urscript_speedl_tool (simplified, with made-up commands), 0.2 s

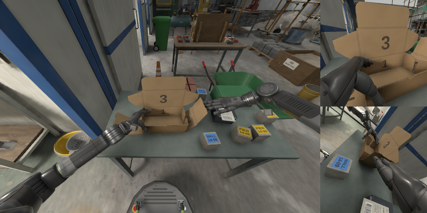R 339 478 378, -14 99 3, -96 -15 23, 29, tips 56 104 75, 27 143 97, 4 153 102, -18 144 97, -39 120 89. L -67 523 372, 63 73 25, 3 30 -95, 96, tips 15 29 114, 21 -106 124, 4 -107 125, -9 -108 121, -29 -109 99. Base. Head 0 45. Camera 599, 0 73 68, 100 0 0

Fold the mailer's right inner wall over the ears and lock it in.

right: speedl(in_tool([0.009, 0.103, -0.035, 0.18, 0.01, -0.18]), a=5)
right: rq_move(175)
right: set_thumb([0.000, 0.000, 0.000])
right: set_index([0.000, 0.000, 0.000])
right: set_middle([0.000, 0.000, 0.000])
right: set_ring([0.000, 0.000, 0.000])
right: set_little([0.000, 0.000, 0.000])
left: speedl(in_tool([0.000, 0.000, 0.000, 0.00, 0.00, 0.00]), a=5)
left: rq_move(0)
left: set_thumb([0.000, 0.000, 0.000])
left: set_index([0.000, 0.000, 0.000])
left: set_middle([0.000, 0.000, 0.000])
left: set_ring([-0.003, -0.006, -0.003])
left: set_little([0.005, 0.010, 0.006])
set_base([0.000, 0.000, 0.00])
set_head([0.00, 0.00])
